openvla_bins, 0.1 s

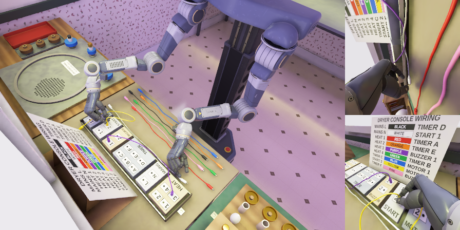R -309 26 1033, 48 74 46, -52 67 -53, 0, tips 17 35 126, 17 51 125, 7 45 63, -11 43 56, -22 42 51. L 42 240 951, 40 92 4, 83 -38 42, 11, tips 15 -29 125, 15 -65 126, 7 -44 75, -10 -40 66, -21 -39 59. Base. Camera 920, 7 -62 -78

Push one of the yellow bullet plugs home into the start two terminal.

127 126 125 128 128 128 0 128 124 129 127 133 130 128 127 130 128 127 130 128 127 129 128 128 128 128 128 128 29 128 128 128 128 128 128 128 128 128 128 128 128 128 128 128 128 128 128
